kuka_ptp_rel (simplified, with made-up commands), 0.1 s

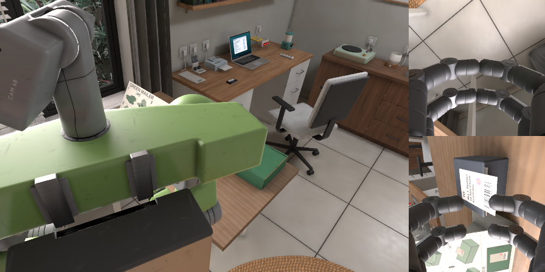R joints -12 -8 34 86 90 120 28, 542 -275 146, 27 -72 -64, -22 60 -77, 24, tips 18 -20 131, 18 20 130, -18 20 130, -18 -20 130. L joints -16 -15 72 58 116 150 28, 499 112 140, 1 0 -100, 26 96 0, 0, tips 18 8 130, 18 -5 130, -18 -7 130, -18 6 130. Torso joints 718. Base. Camera -309 32 953, 70 -39 -60, -44 -90 7

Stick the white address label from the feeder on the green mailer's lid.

R: PTP_REL {A1 -0.05, A2 -0.03, A3 0.03, A4 0.02, A5 -0.08, A6 0.07, A7 -0.02}
R: GRIP(24.5)
L: PTP_REL {A1 0.04, A2 -0.08, A3 0.06, A4 0.05, A5 0.00, A6 0.02, A7 -0.06}
SET_base({forward 0.5, left 0.0, turn_left 0.03})
